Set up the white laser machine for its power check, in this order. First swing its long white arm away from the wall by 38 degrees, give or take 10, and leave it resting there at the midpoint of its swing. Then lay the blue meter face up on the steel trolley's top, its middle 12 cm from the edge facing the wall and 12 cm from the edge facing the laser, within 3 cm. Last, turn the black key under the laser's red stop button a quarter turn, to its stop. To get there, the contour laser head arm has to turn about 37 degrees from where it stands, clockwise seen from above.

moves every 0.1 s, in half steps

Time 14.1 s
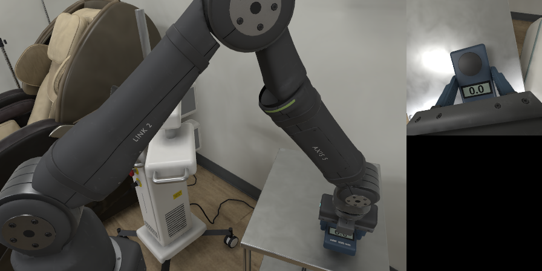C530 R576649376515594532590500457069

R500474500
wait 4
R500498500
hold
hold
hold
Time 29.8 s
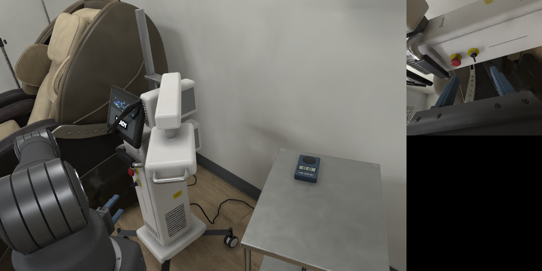C530 R400702472533498594497600503070

hold
hold
hold
hold
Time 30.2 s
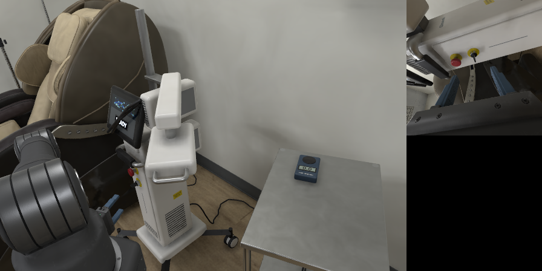C530 R400701472533498594497600503070

hold
hold
hold
hold
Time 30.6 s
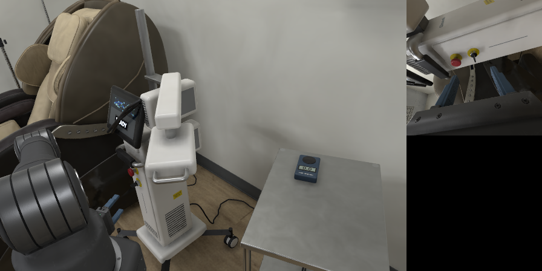C530 R400701472533498594497600503070

done
